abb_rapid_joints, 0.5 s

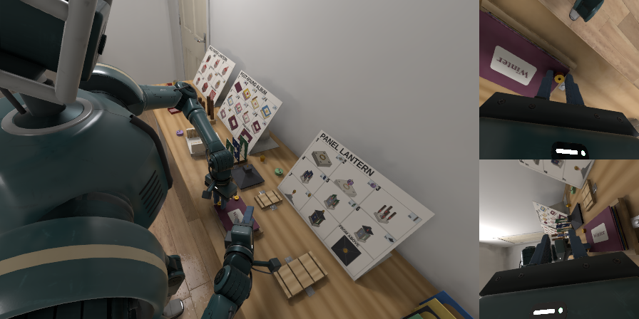R joints -9 30 -33 126 50 -24 -131, 360 -7 170, 56 81 -19, 3 -25 -97, 36. L joints 64 45 -101 120 -120 76 -70, 319 154 50, -1 1 -100, -48 88 2, 25. Torso joints 474. Base. Camera 164 -336 714, 31 69 -66, 93 -35 7
T_ROB_R: MoveAbsJ [-9.4,30.0,-32.9,125.9,50.1,-24.1,-130.6], vmax, fine, tool0;
T_ROB_R: g_MoveTo 36.4;
T_ROB_L: MoveAbsJ [64.4,44.6,-100.8,119.8,-120.4,76.1,-70.3], vmax, fine, tool0;
T_ROB_L: g_MoveTo 24.7;
Set_torso [473.7];
Set_base [0.0,0.0,0.0];

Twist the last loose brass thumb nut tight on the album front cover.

T_ROB_R: MoveAbsJ [-9.5,29.9,-32.8,126.0,50.0,-24.3,-130.6], vmax, fine, tool0;
T_ROB_L: MoveAbsJ [56.5,45.5,-91.8,120.1,-122.9,80.9,-10.0], vmax, fine, tool0;
Set_base [-0.2,0.1,0.0];
